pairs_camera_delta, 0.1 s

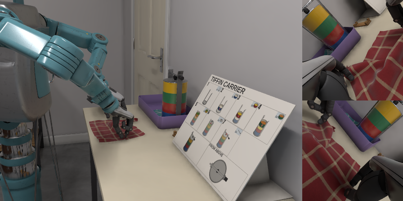R -110 139 1116, -3 96 27, 84 -12 53, 0, tips 16 40 122, 16 55 124, 7 45 63. L -164 69 1306, -2 96 27, -99 0 -10, 36, tips 15 -12 124, 15 -82 125, 6 -43 74. Base. Camera 1232, 2 -96 -27

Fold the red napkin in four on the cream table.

R: thumb thumb_x=+1 thumb_y=+14 thumb_z=-5 index index_x=+2 index_y=-12 index_z=-5 middle middle_x=+0 middle_y=-1 middle_z=+0 | L: grip=-4 thumb thumb_x=+0 thumb_y=-5 thumb_z=+0 index index_x=+0 index_y=+5 index_z=+0 middle middle_x=+0 middle_y=+0 middle_z=-1 | base forward=+0 left=+0 turn_left=+0.0
